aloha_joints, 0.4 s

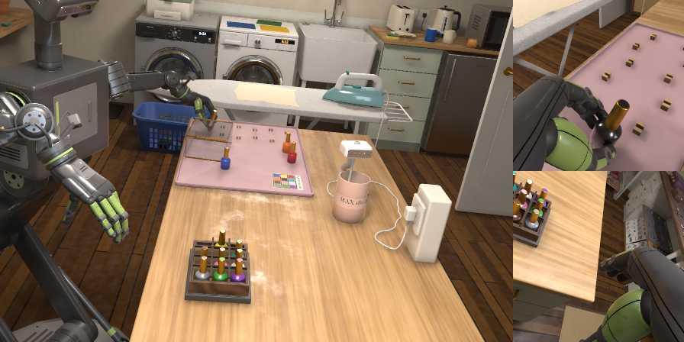R joints 138 86 -118 131 83 -73 39, 385 -311 1058, 1 0 -100, 99 15 1, 96, tips 15 -12 123, 21 106 124, 4 106 125, -13 107 122, -28 104 102. L joints 116 140 -103 74 95 -45 15, 96 784 888, 55 -13 -82, -23 -97 -1, 27, tips 15 -26 124, 23 -68 125, 6 -67 125, -10 -42 56, -22 -42 51. Torso joints 400. Base. Camera 969 -1081 1626, -30 86 -41, 92 38 11
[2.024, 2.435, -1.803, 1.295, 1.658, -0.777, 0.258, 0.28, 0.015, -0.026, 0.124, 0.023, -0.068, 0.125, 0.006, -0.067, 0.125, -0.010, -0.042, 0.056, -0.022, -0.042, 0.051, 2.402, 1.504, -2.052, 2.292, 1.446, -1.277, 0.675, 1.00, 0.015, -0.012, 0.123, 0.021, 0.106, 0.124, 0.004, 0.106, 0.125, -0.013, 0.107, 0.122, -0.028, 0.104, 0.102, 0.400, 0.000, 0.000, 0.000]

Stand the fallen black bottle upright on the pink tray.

[2.246, 2.453, -1.746, 1.072, 1.910, -0.945, -0.054, 0.12, 0.015, -0.040, 0.121, 0.023, -0.060, 0.123, 0.006, -0.061, 0.122, -0.011, -0.042, 0.056, -0.021, -0.042, 0.051, 2.403, 1.502, -2.051, 2.290, 1.447, -1.278, 0.674, 1.00, 0.015, -0.012, 0.123, 0.021, 0.106, 0.124, 0.004, 0.106, 0.125, -0.013, 0.107, 0.122, -0.028, 0.104, 0.102, 0.400, 0.000, 0.000, 0.000]
